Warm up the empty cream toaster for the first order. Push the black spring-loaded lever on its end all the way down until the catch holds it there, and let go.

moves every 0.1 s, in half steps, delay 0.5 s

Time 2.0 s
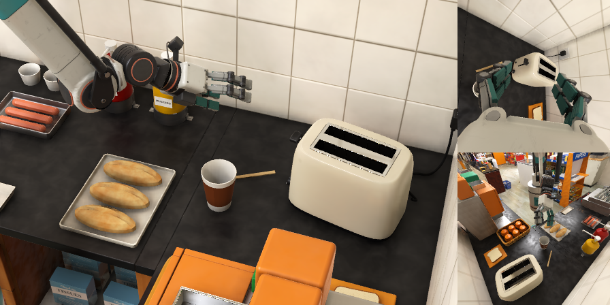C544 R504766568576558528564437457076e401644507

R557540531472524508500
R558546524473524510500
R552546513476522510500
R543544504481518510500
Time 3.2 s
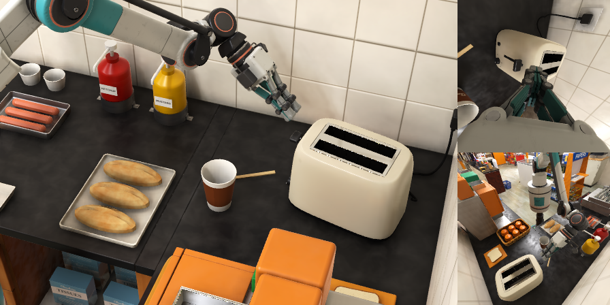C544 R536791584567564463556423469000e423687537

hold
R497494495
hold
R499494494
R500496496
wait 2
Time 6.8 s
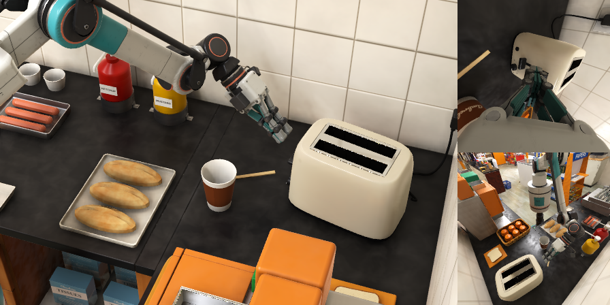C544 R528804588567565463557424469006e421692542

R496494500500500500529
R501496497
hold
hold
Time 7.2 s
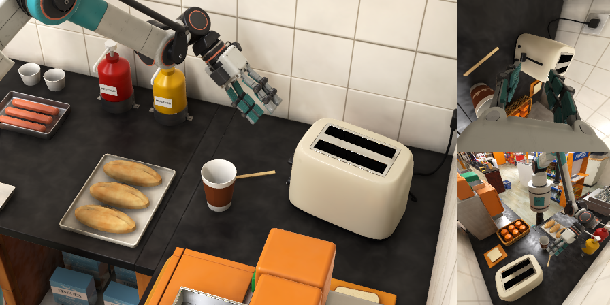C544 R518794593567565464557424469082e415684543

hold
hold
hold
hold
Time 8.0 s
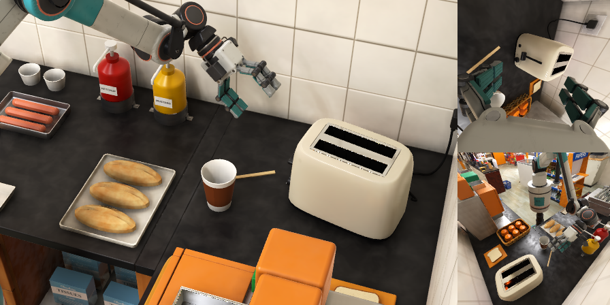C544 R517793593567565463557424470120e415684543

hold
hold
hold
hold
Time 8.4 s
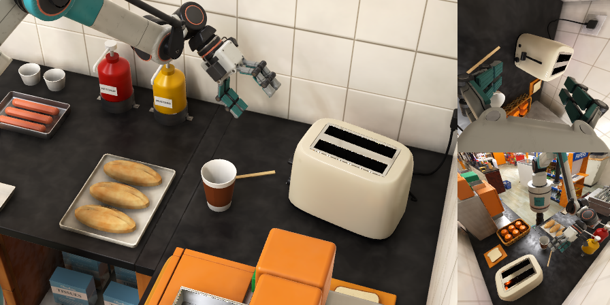C544 R517793593567565463557424470120e415684543

done
